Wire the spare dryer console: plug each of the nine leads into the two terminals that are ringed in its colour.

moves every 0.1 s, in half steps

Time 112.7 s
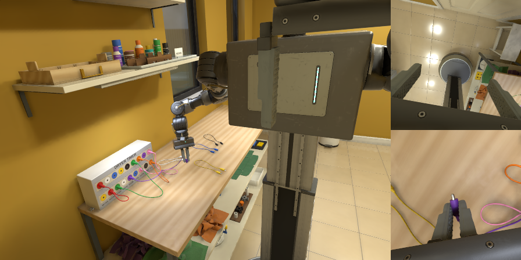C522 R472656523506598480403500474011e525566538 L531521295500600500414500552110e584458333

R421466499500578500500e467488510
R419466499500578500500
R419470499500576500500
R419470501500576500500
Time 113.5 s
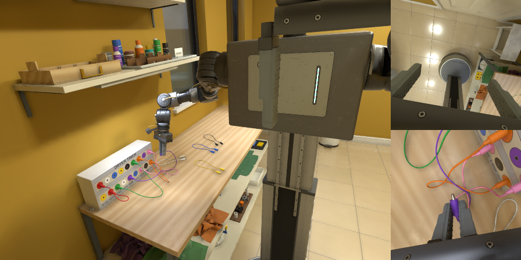C522 R440643524485598486434500575011e510565539 L531521295500600500414500552110e584458333

R456482503500578500500
R466486502500578500500
R472488503500576500500e482496499
R474490504500576500500e476488502
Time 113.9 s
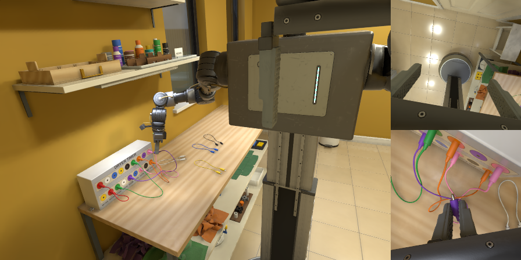C522 R433640525480598497484500599011e506567538 L531521295500600500414500552110e584458333

R474492504500576500500e471496499
R474494504500576500500e464488502
R469504509500572500500e455488499
R458524517500560500500
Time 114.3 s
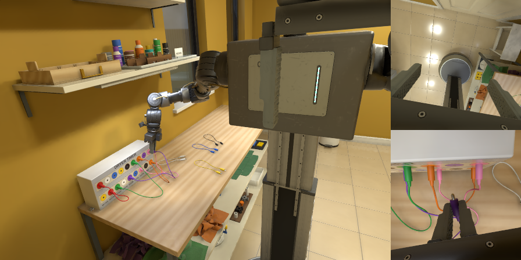C522 R427641526481598507535500594011e499564538 L532522295500600500414500552110e585458333

R455540520500540500500
R461542519500520500500
R474532515
R489516508
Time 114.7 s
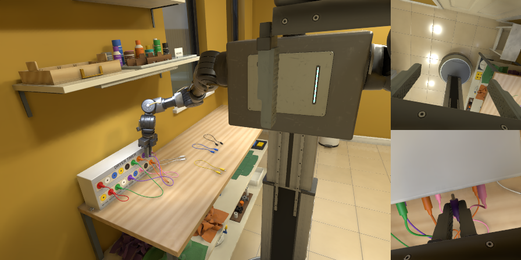C522 R420648530482598510548500588011e491568535 L531521295500600500414500552110e585458333

hold
hold
hold
hold
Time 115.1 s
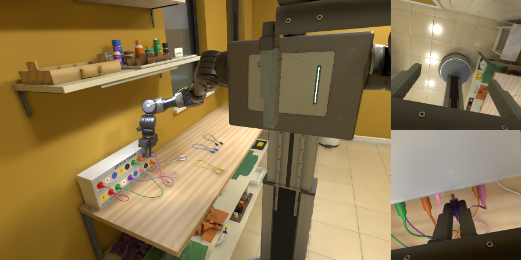C522 R420648530482598510548500588011e491568534 L532521295500600500414500552110e585458333

R496500501
R492498503
R490498504
R491498506
